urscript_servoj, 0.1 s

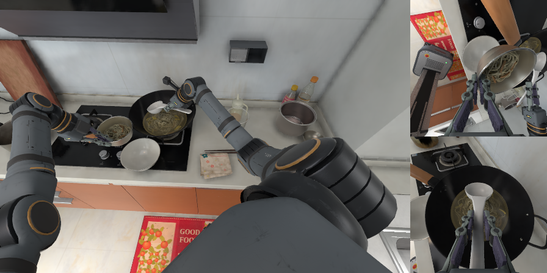R joints 24 25 81 39 -65 156, 676 -338 1025, 66 18 -73, 31 -95 4, 20. L joints 65 -16 29 18 -93 -129, 640 -37 1056, -9 -40 -91, 60 -75 28, 2. Torso joints 843. Camera 112 -53 1570, 46 -42 -79, -67 -74 0
servoj([0.4167, 0.4440, 1.4207, 0.6730, -1.1391, 2.7162]) # right
rq_move(208) # right
servoj([1.1270, -0.2729, 0.5116, 0.3101, -1.6317, -2.2515]) # left
rq_move(249) # left
set_torso([0.843])

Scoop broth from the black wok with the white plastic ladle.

servoj([0.6054, 0.2956, 1.2558, 0.3892, -1.3139, 2.6804]) # right
rq_move(255) # right
servoj([1.1203, -0.2726, 0.5252, 0.3119, -1.6366, -2.2516]) # left
rq_move(255) # left
